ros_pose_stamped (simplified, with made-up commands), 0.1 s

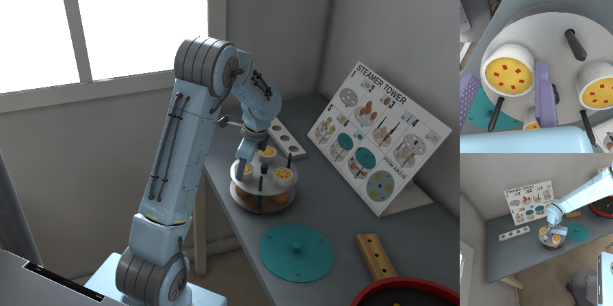R 523 -7 122, -1 15 -99, 99 12 0, 64. Base. Camera -368 -338 862, 73 31 -60, 41 -91 2
pose: {position: {x: 0.5232, y: -0.0069, z: 0.1217}, orientation: {x: -0.661, y: -0.747, z: -0.053, w: 0.056}}
gripper: {position: 0.0641}
base: {forward: 0.0000, left: 0.0000, turn_left: 0.000}

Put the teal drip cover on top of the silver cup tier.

pose: {position: {x: 0.5196, y: -0.0121, z: 0.1557}, orientation: {x: -0.657, y: -0.750, z: -0.052, w: 0.056}}
base: {forward: -0.0001, left: -0.0001, turn_left: 0.000}
